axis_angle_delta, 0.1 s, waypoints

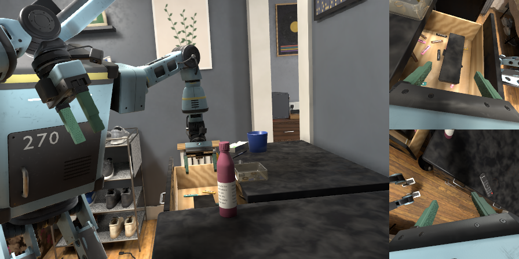R 428 -85 1105, 32 18 -93, 95 -5 32, 80. L 197 494 843, 51 -52 -69, -71 -71 1, 102. Camera 954 -360 1178, -67 73 -15, 75 66 -7

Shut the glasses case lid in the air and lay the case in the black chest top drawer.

right position: 0.1 0.0 0.0; rotation: -0.11 -0.87 -0.49 0.1
left position: 0.0 0.0 0.4; rotation: -0.80 -0.59 -0.11 0.5
